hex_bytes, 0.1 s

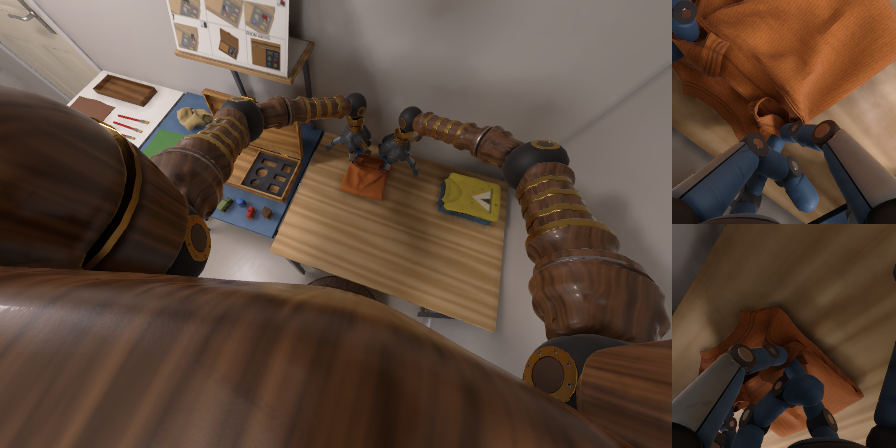R 232 877 629, -10 99 4, -33 0 -94, 2, tips 0 -8 177, 140 0 161, 0 13 180, 26 0 113. L 92 880 678, 8 100 -3, -33 -1 -94, 0, tips 0 7 176, -26 0 114, 0 -13 179, -140 0 160. Base. Head 18 69. Camera 932, 0 93 36, 100 0 0

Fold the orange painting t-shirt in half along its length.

800800800800800800FFF8008008008008008008008008008008008007FD7FC802800800800FC3800879827800800800800767831800800800800800800800800
